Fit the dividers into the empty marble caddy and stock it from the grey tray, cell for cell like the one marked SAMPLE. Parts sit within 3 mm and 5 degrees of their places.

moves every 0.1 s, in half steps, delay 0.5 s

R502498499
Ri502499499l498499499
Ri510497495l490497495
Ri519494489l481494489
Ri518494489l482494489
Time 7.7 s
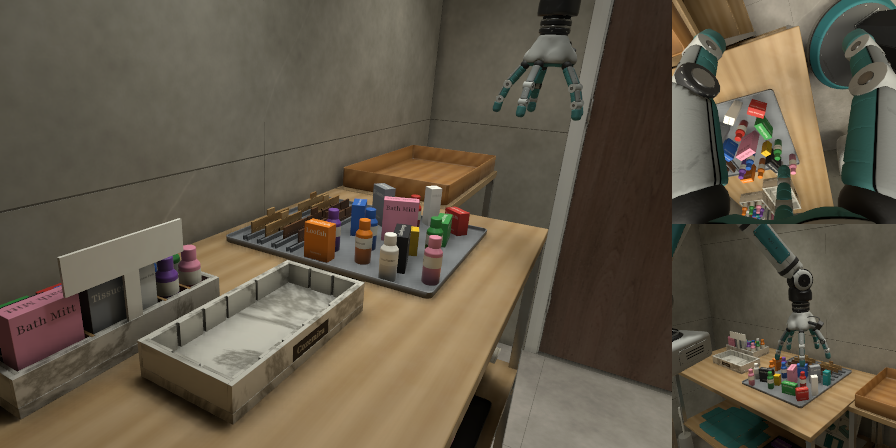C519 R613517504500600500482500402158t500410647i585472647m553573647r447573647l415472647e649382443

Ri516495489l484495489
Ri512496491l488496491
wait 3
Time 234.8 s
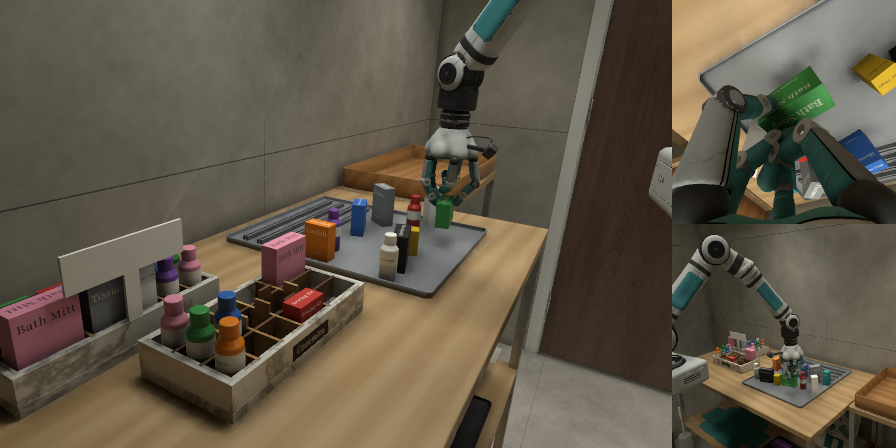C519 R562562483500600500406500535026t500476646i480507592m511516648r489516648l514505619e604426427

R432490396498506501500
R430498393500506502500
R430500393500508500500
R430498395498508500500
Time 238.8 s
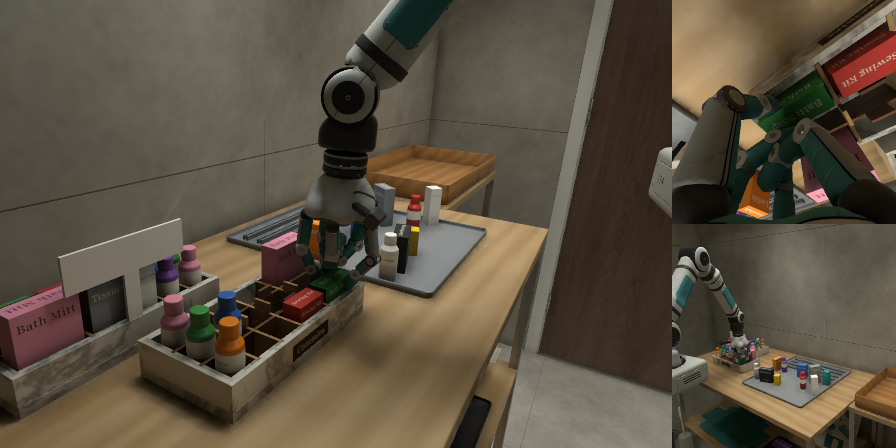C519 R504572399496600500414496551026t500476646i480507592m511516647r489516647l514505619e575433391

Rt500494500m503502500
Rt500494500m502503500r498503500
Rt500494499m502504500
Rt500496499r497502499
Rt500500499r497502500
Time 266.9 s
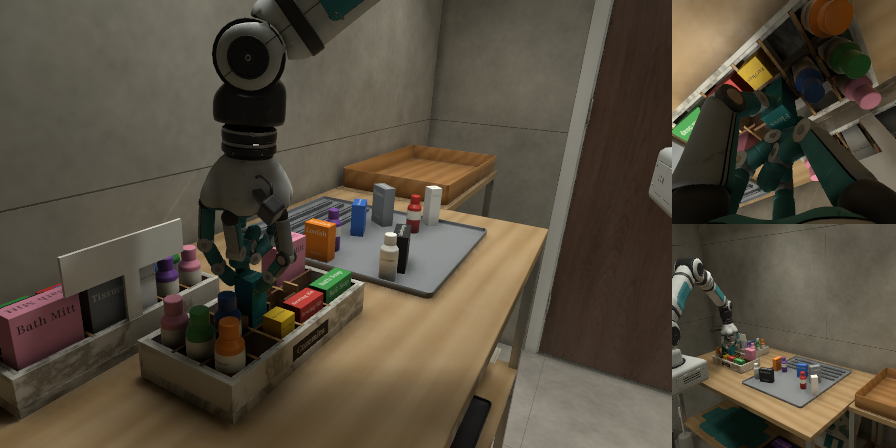C519 R477564375496600504415494552024t500474646i480507592m510514647r490514648l514505619e564445378

Rt500495499
Rt500495499
Rm502503500r498503500
Rt500501500m502503500r498503500
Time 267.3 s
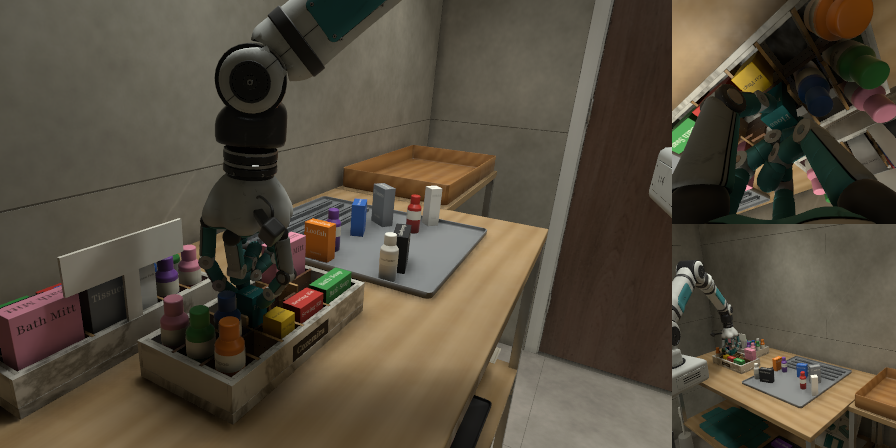C519 R477567375495600504415494552024t500474646i480507592m510514647r490514648l514505619e564446378

Rm502503500r498503500
Rt500501501m502503499r498503499
Rm502503499r498503499
hold
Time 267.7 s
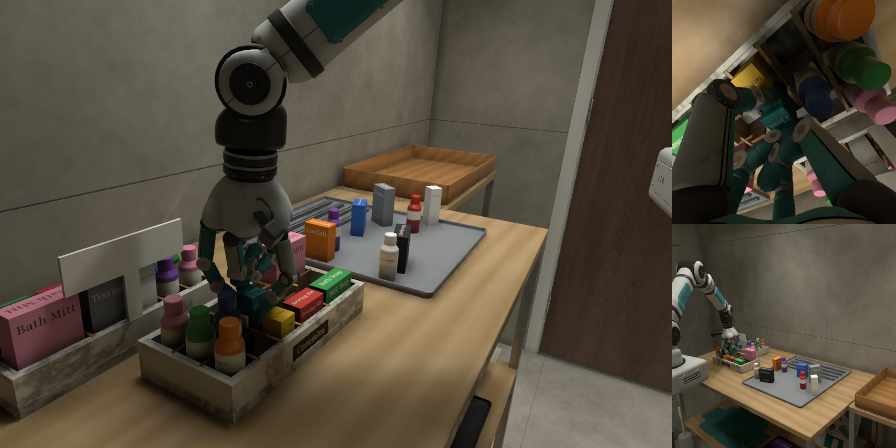C519 R477567375495600504415494552032t500469645i480507592m512517647r488517647l514505619e564446378

Rt500500501m503503500r497503500
hold
hold
R502480500
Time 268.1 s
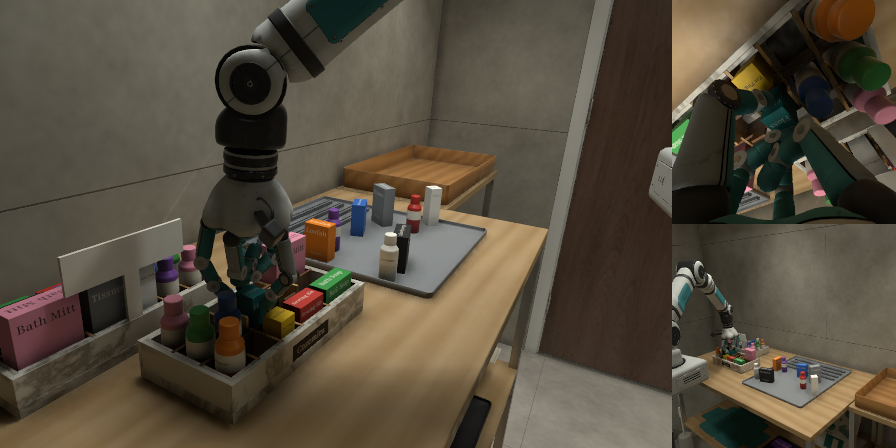C519 R477567375495600504415494552037t500470646i480507592m514520646r486520646l514505619e564446378

R502460500
R502438500
R504426501
R501422502
R501426502
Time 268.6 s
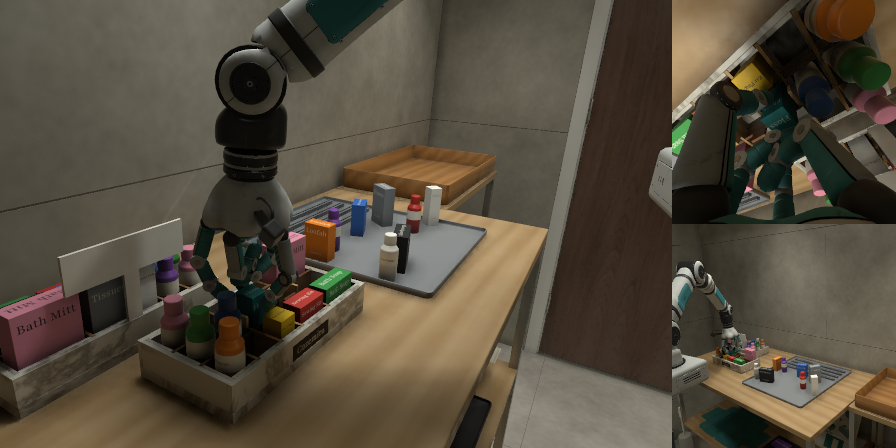C519 R477566375495600504415494552042t500470647i480507592m517523646r483523646l514505619e564445378

R502438500
R504452501
R504472501
hold
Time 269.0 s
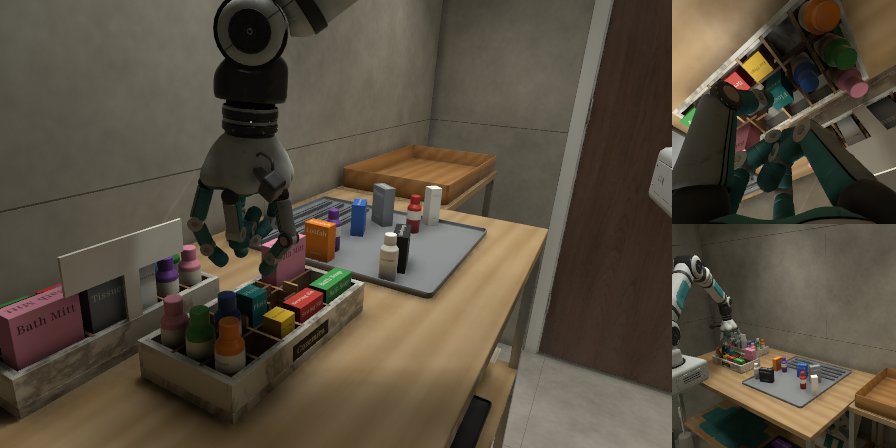C519 R477551375495600504415494552042t500470647i480507592m517523646r483523646l514505619e569439378

hold
hold
Rt500502500i511496526l487496513
Rt500498500i544485552m502503500r498503500l462487524
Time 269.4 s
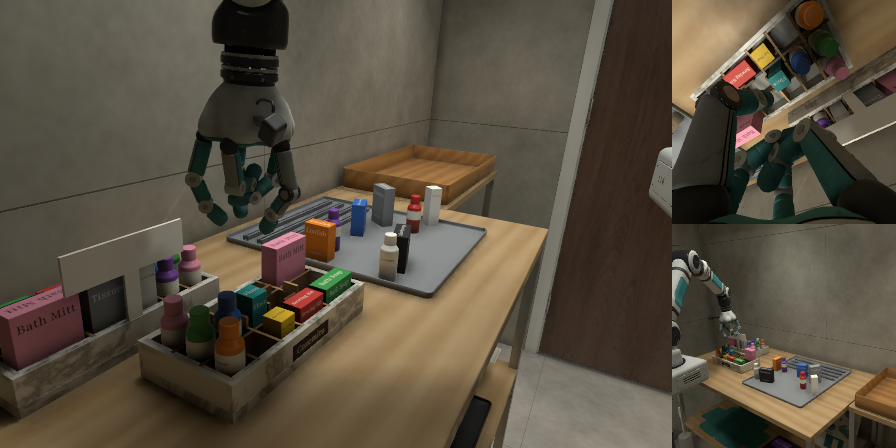C519 R477541375495600504415494552042t500470647i480507592m517523646r483523646l514505619e573435379

Rt500494500i546485548m504506500r496506500l458486524
Rt500491500i545486530m506509500r494508500l463488514
Rt500489499i530490511m507510500r494509500l478494505
Rt500489500i523492505m507510500r493510500l482495502
Rt500489500i518494502m507509500r493510500l486496501
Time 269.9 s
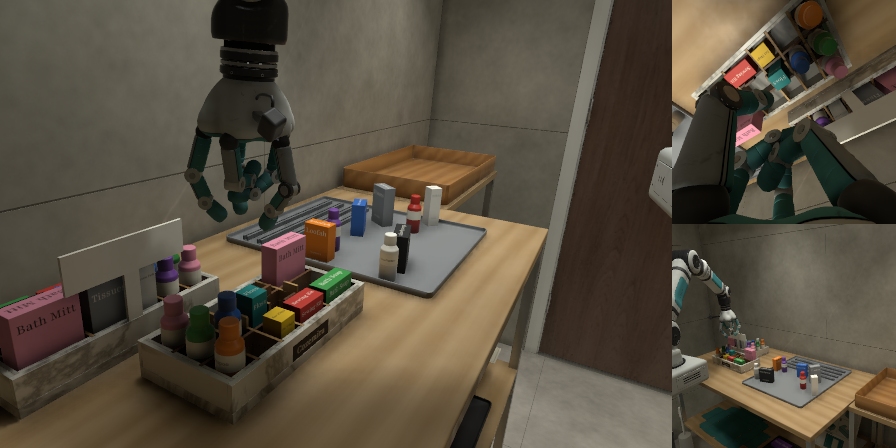C519 R477541375495600504415494552042t500471647i482506603m517523646r483523646l507502627e572435379

Rt500489500i515495501m507509500r493510500l487496500
Rt500489500i513496500m507509500r493510500l488496500
Rt500489500i512496500m507510500r493510500l488496500
R505498505t500504500i496501500m497497500r503496500l504501500
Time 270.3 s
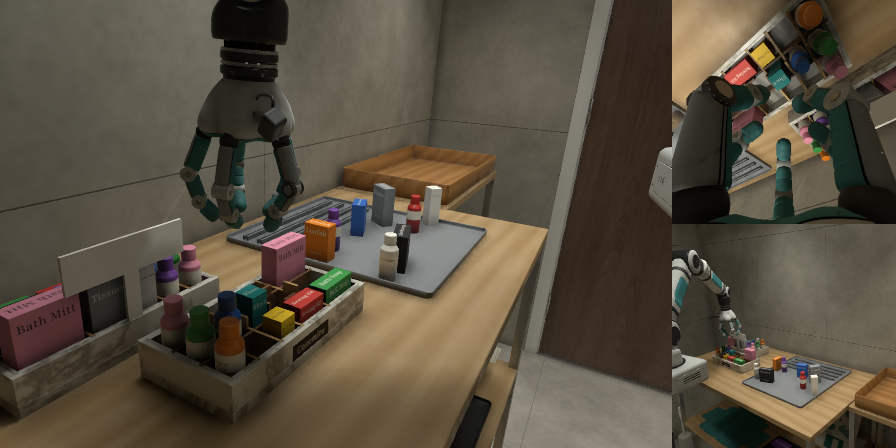C519 R477541375495600504415494552064t500460646i532490645m524532646r477532647l465488646e572435379

R516502517t500511500i489504500m493491500r507491500l511504500
R533508533498502500500t500512500l511504500
R549514552498504500500t500510500i490503500m494492500r506492500l509503500
R562518565499506498500t500509500i491503500m494492500r506492500l509503500
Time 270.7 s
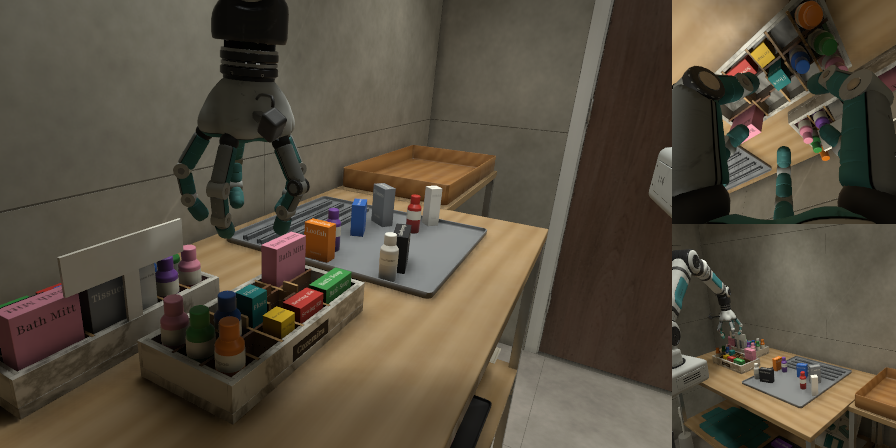C519 R477541375495600504415494552092t500446647i550484647m532543646r468543647l449484646e572435379

R573522577499506498500t500510500i490503500m494491500r506491500l511503500
R578526584499506498500t500511500i489503500m493491500r507491500l511503500
R579526586499506498500t500511500i489504500m493491500r507491500l511503500
R582526585499508498500t500509500m495493500r505493500
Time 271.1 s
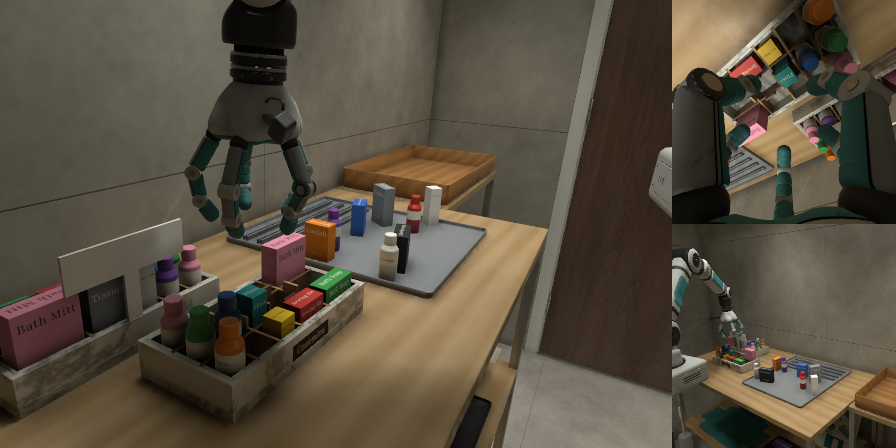C519 R481543380496600503415495553075t500454647i543486647m527537647r473537647l457486646e576432382

R582526585499508498500t500505499i493502498m496495498r504494498l506502498
R578526584499506498500t500501500i498500500m499499500r501498500l501501500
R573524578499506498500t500502500i497501500m498497500r502497500l503501500
R567522571500506498500t500504498i495502498m497496498r503496498l504502498
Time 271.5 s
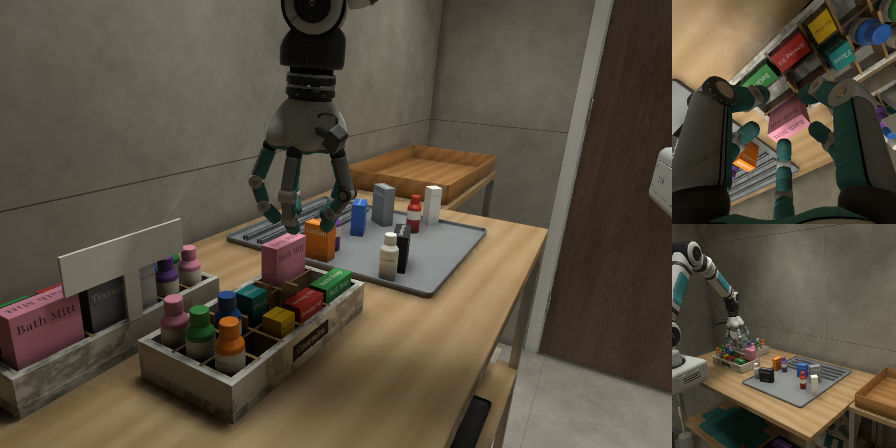C519 R497548397497600502417497556050t500467647i531490647m520527647r481527647l469490647e583426389

R557518560500504498500t500501500i500501500m501500500r500499500l499500500
R547514549500504498500t500501501i500500501m500499501r500500501l501500501
R536510536t500503499i495501498m497496499r503496498l504501499
R525506525t500500501i500499500m500501500r500501500l499499500
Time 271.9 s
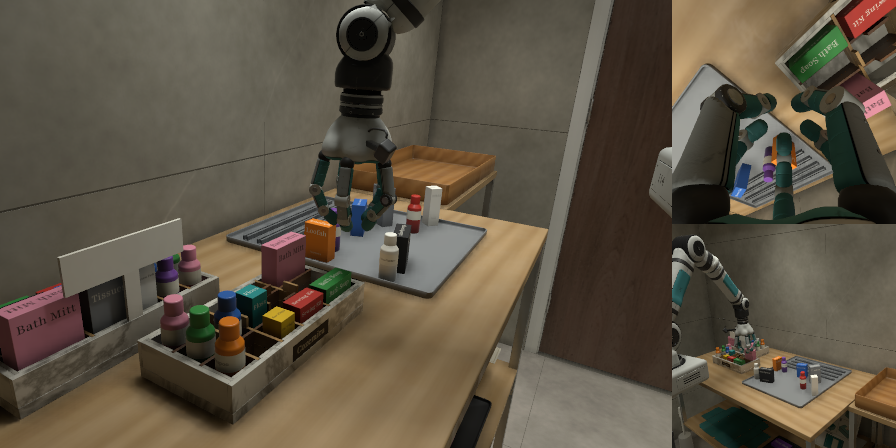C519 R514555415499600500421499561037t500474646i524492646m515522646r485521646l474492646e588423397

R514502512t500499500m500500501r500501500l500500501
Rm501502501l499500501
Ri502500501
hold
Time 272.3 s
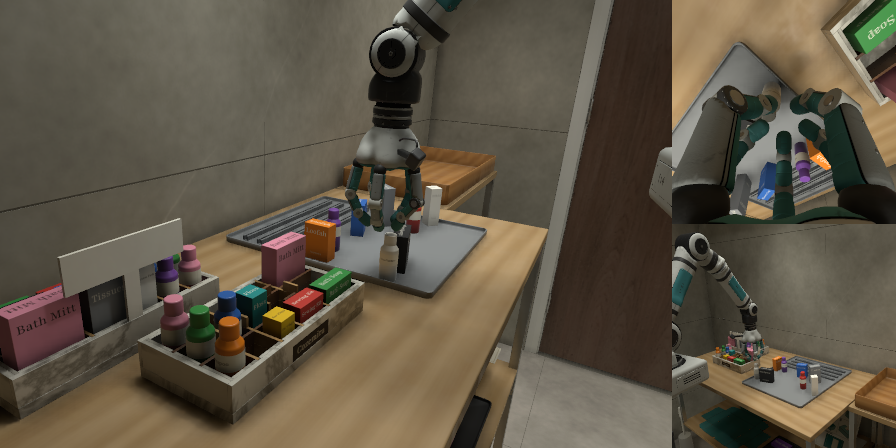C519 R525559427500600500423500563033t500476647i523493646m515520646r486519647l476492646e591422401

R502504500
R500518500
R500530500
R500532500
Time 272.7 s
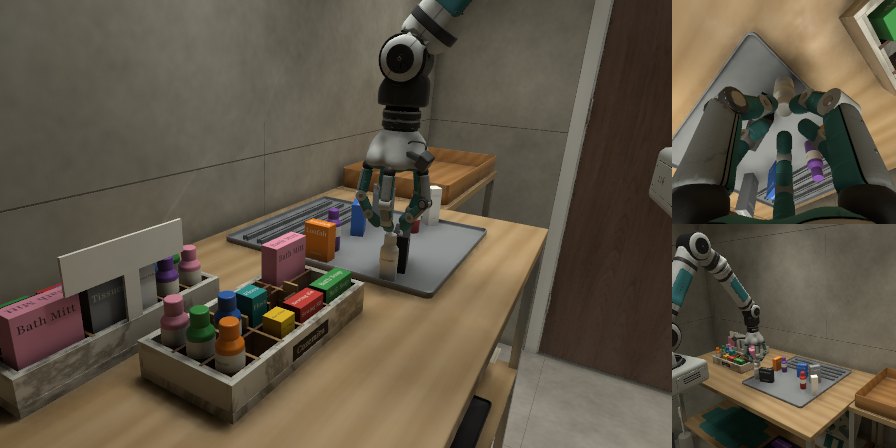C519 R527559429500600500423500564032t500476646i522492646m514520647r486519646l477492647e592422402

R502526499
hold
R502502500
hold
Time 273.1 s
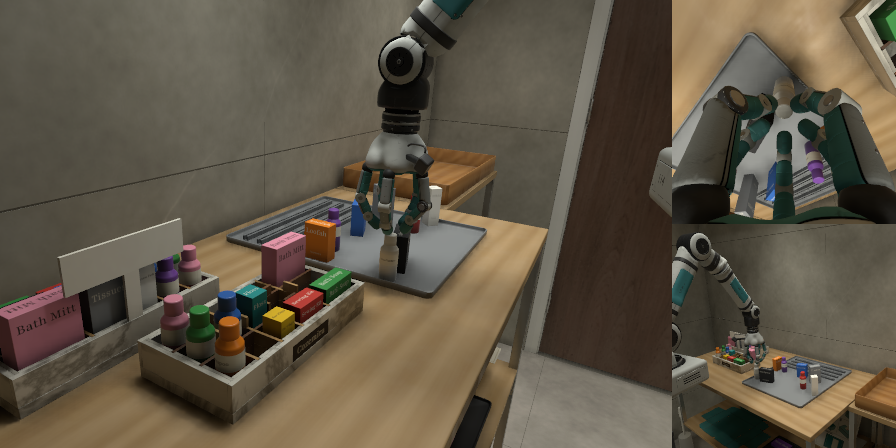C519 R527562429500600500423500564032t500476646i523493646m514520646r486519646l477493646e589424403

hold
Rt500502500i498501500m499498500r500499500l502500500
Rt500505500i495501500m498496500r502497500l504501500
Rl504501500
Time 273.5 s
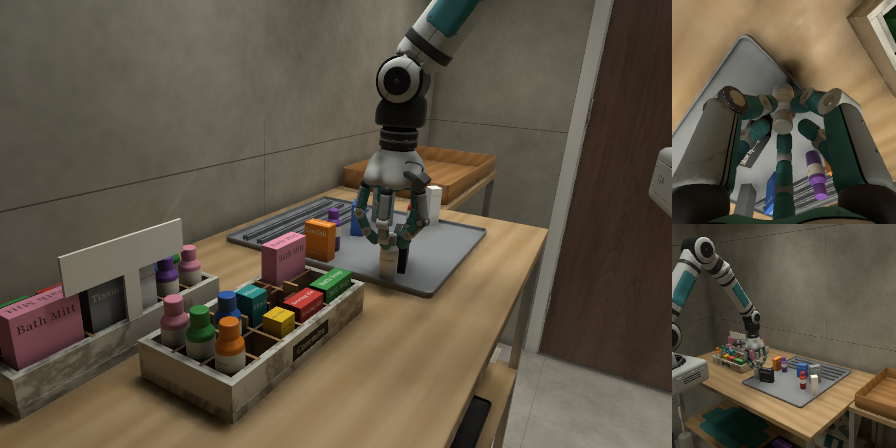C519 R527567429500600500423500564032t500476646i523493646m514520646r486519646l477493646e587426404

Rt500505500i495501500m497496500r502497500l504502500
Rt500505500i495502500m497496500r502496500l505502500
Rt500505500i495502500m497496500r502497500
Rt500505500i495502500m497496500r503496500l505501500
Rt500499500i495502500m499500500r500501500l501500500
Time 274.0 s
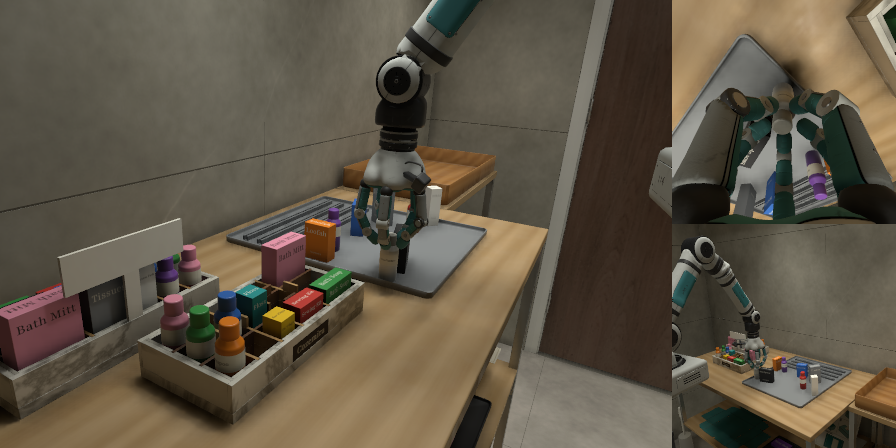C519 R527567429500600500423500564026t500480646i520493647m512517647r488517646l480493647e587426404

Rt500505497i493502496m495494496r504495497l507502496
Rt500511493i485505490m490487490r509487491l516505490
Rt500517490i479507484m487481485r514481486l523507485
Rt500515491
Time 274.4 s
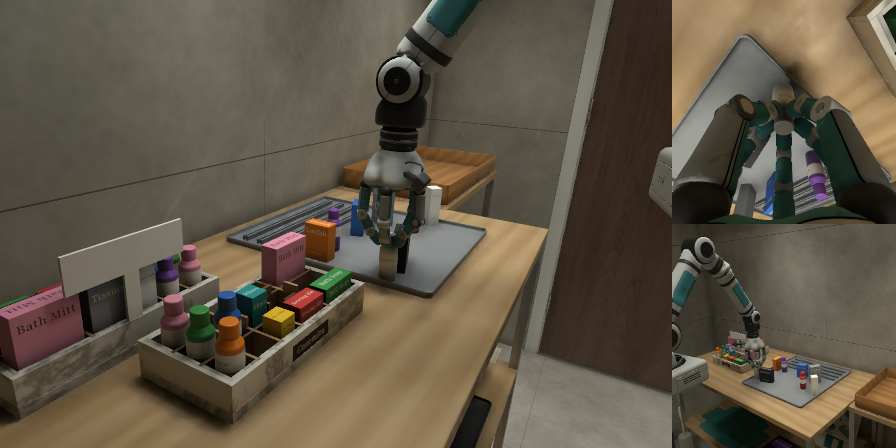C519 R527567429500600500423500564018t500484647i515495647m510514647r489515647l483495647e587426404

hold
hold
R504484501
R502468500
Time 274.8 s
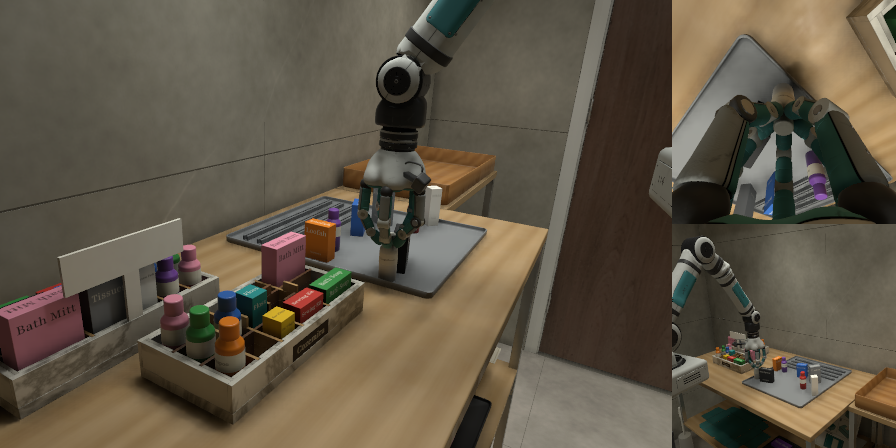C519 R527567429500600500423500564015t500485646i513496646m509513646r490514646l484495646e587426404

R502454500
R502448500
R502464500
hold
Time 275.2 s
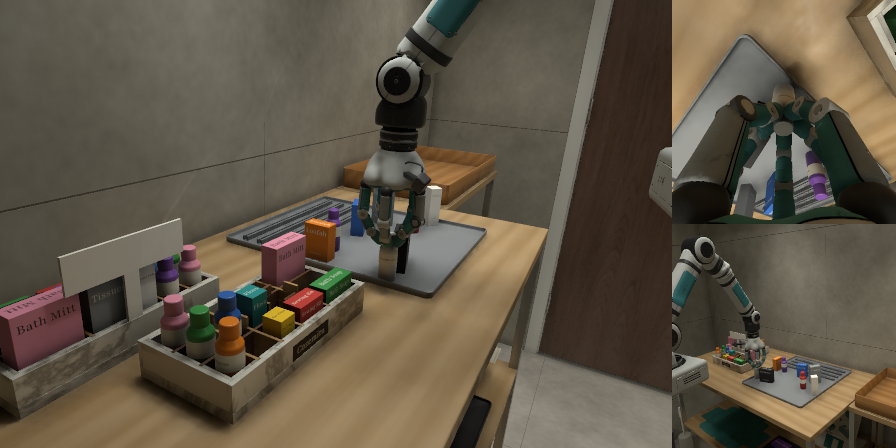C519 R527566429500600500423500564015t500486646i513496646m509513646r490513646l485495646e588425403

hold
hold
R496476491
R486456476500498500500
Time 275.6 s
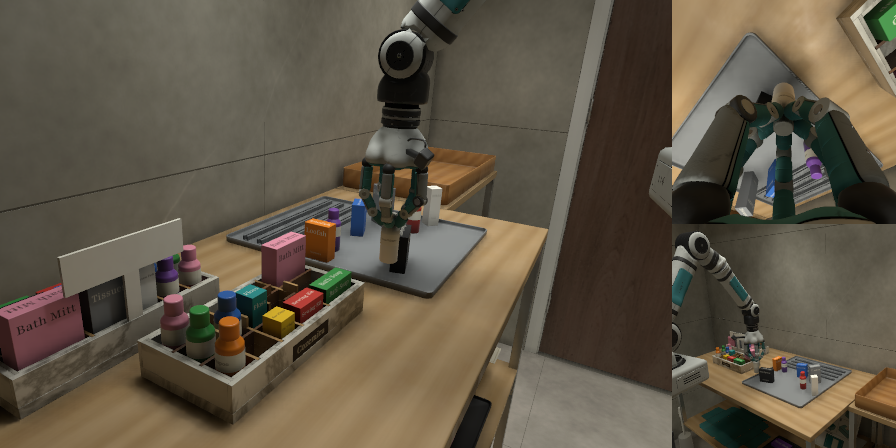C519 R527557429500600500423500564015t500486646i513496646m509512646r490513646l485495646e593421401

R466458446500494500500
R448472419500490500500
R438480402500486500500
R434482396498486500500
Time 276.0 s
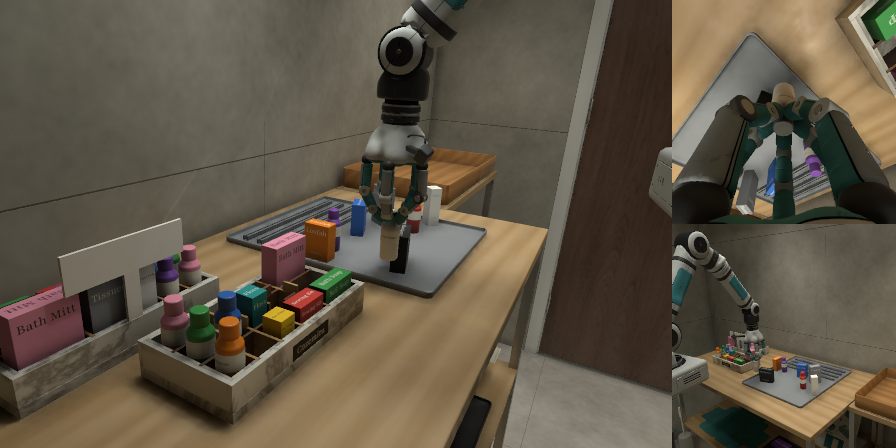C519 R527555428500600500423500564015t500486646i513496646m509512646r490513646l485495646e594421401

R432482394498486500500
R432482394500484502500
R434482396500484502500
R435482397498484501500i480506487m488482487l522508486
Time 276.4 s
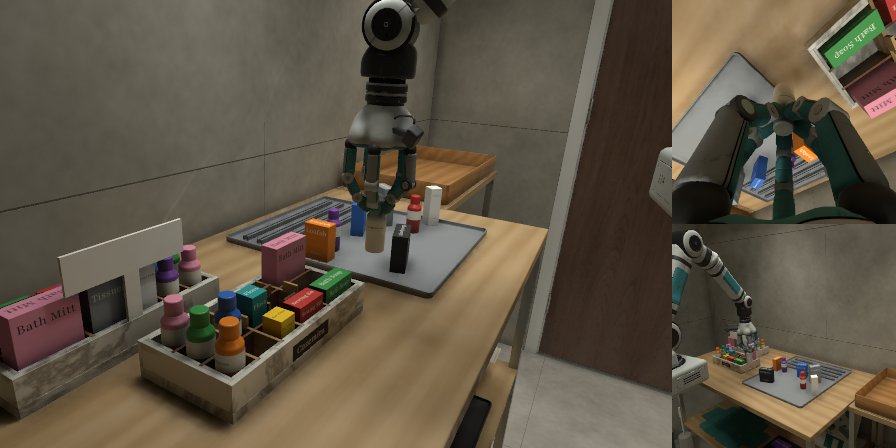C519 R516548412500600501418500558015t500486646i513496646m509512646r490513646l485495646e592420393

R436482401498486501500
R439484406498488501500
R448486419500490500500r512482487
R459488434500492500500
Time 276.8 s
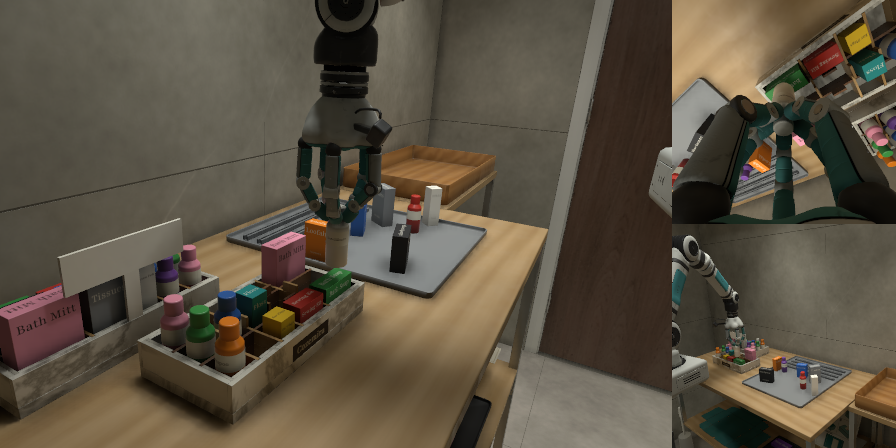C519 R501545389500600501412500548015t500486646i513496646m509512646r490513646l485495646e585424385

R469490451498494501500
R480492466
R492494483500498502500
R499496496
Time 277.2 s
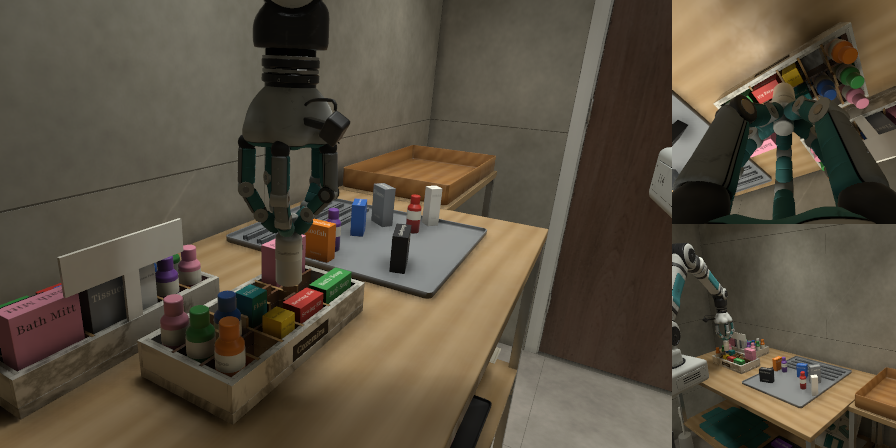C519 R487542368501600501408500540015t500486646i513495646m509512646r490513646l485496646e577431377

hold
hold
R501516502r512481486l522507485
R504538501
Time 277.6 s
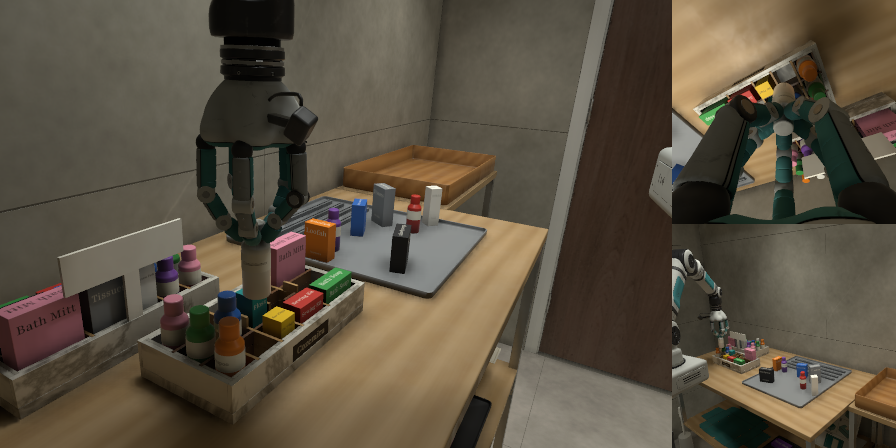C519 R482541360500600500407500537015t500486646i513495646m509512646r490513646l485496646e574435373

R504562501
R502574499502500500500
R504574501
R504562501
R504544501
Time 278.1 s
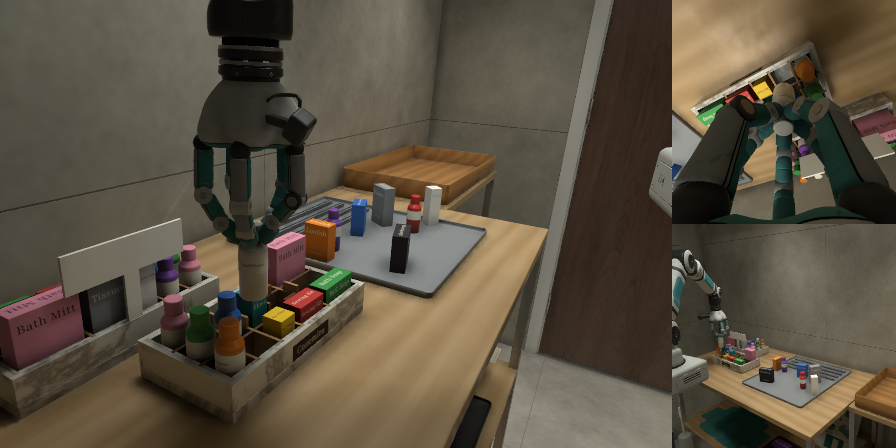C519 R482543360500600500407500537015t500486646i513495646m509512646r490513646l485495646e572436373

R504530501
R502514500
hold
hold
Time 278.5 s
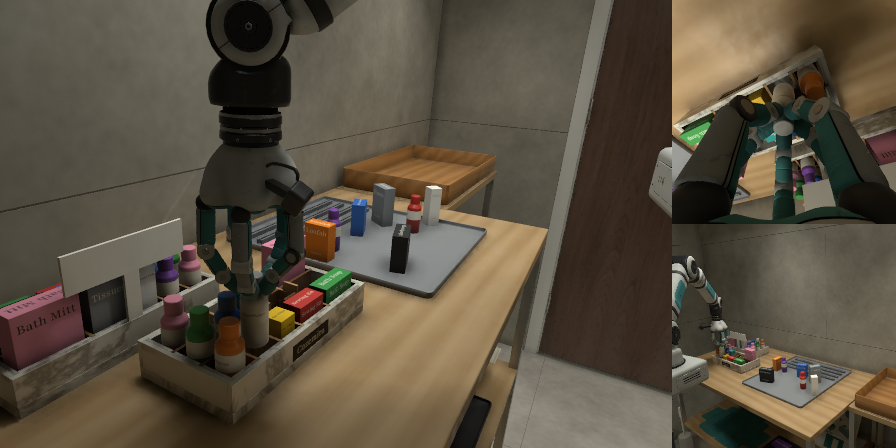C519 R482559359500600501407500537015t500486646i513495646m509512646r490513646l485495646e567443372

Rt500511494i485505491m490487491r509486490l517506490
Rt500504498i495502497m497495497r503495497l506502497
R503502503t500499500i501500500m501500500r500501500l499500500
hold
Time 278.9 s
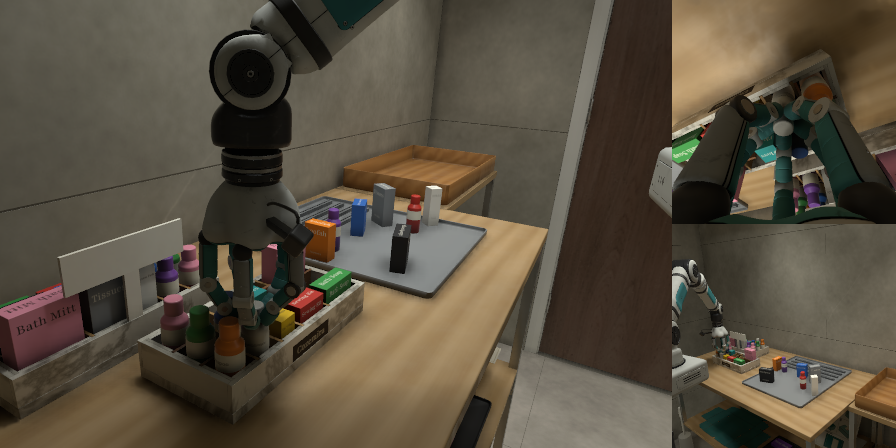C519 R482565359500600501407500537015t500485646i513495646m509512646r490513646l485495646e565445372

Rt500499500m500501500r500501500
Ri501500500m500501500r499500500l499500500
Rt500497500i502499500m501502500r498502500l498499500
Rt500497499i503499499m502503499l497499499
Rm501502499
R502496500i501500500m501501500l499500500
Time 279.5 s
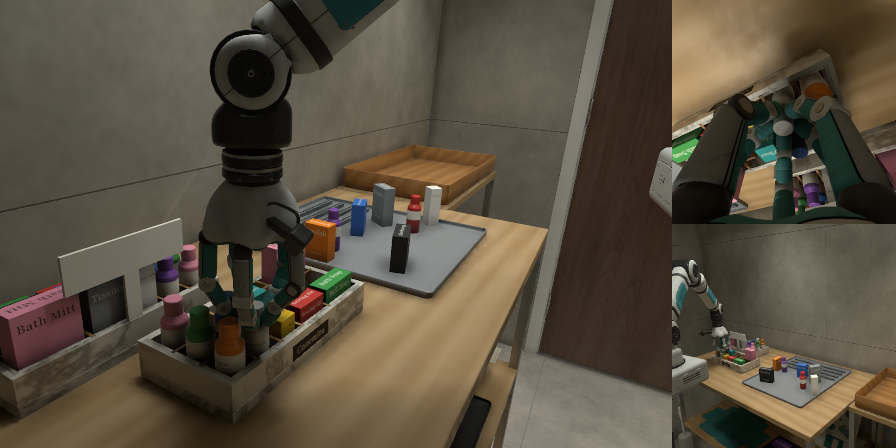C519 R482565359500600501407499537019t500483646i515495647m510514646r489515646l483495647e565445372

hold
Rt500501501
hold
hold
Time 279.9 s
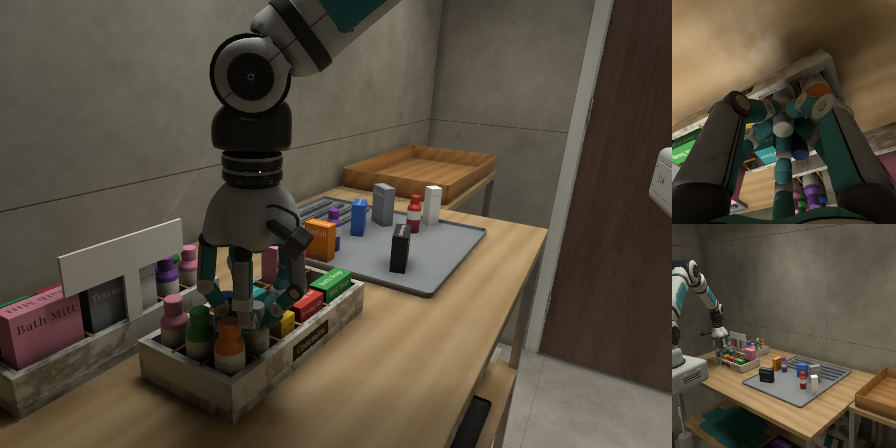C519 R482565359500600501407500537024t500480646i517494646m512516646r488516646l481494646e565445372

hold
R504482501t500499500i501500500r500501500l499500500
R504468501t500496500i505499500m502503500r498503500l497499500
R502456500t500496500
R502456507t500496500
R510468535t500498500
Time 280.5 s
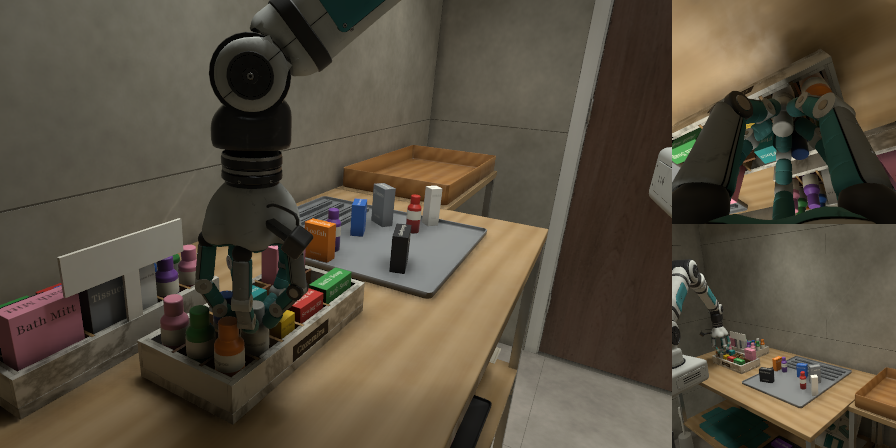C519 R482565359500600501407500537024t500481646i518494646m512516646r488517646l480494646e565445372

R518488568500498500500
R522494599500494500500
R526496616500494500500
R528494627500494500500
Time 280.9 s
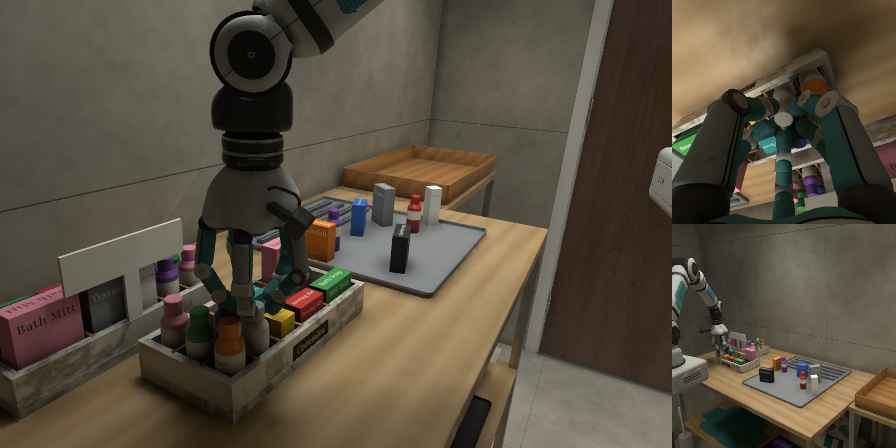C519 R482558359500600501407499537030t500478646i522493646m514518646r486519646l478493646e568441372

R529494629500492500500
R531494630500492500500
R531494630500492500500
R529494629500492500500
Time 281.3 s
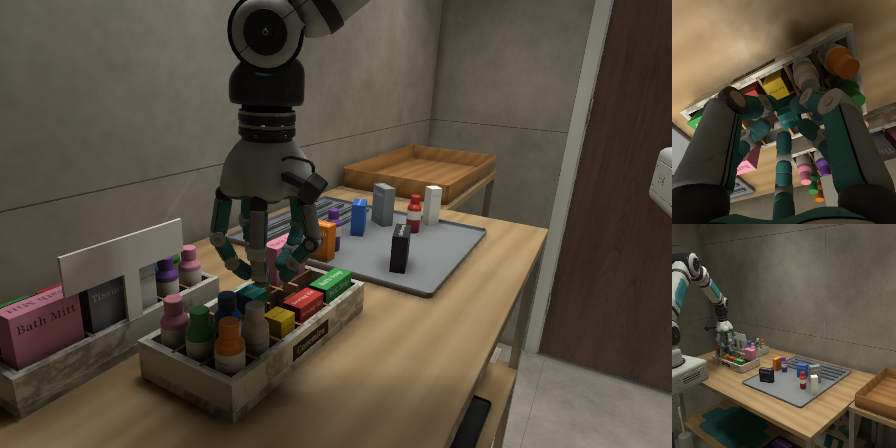C519 R485556376500600501406499534032t500476646i523493646m514519646r486520646l477493646e571436381

R529494629500492500500
R529496629500492498500
R529494627500492498500
R529494623502492500500
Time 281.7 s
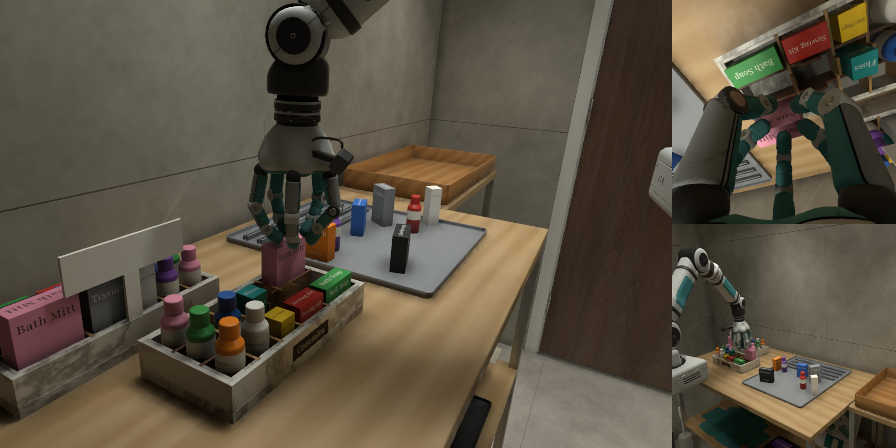C519 R491555404500600500404500529032t500476646i523493646m514519646r486520646l477493646e575433393

R528496618502494500500
R524506601500494500500
R519514579
R512524549502498500500
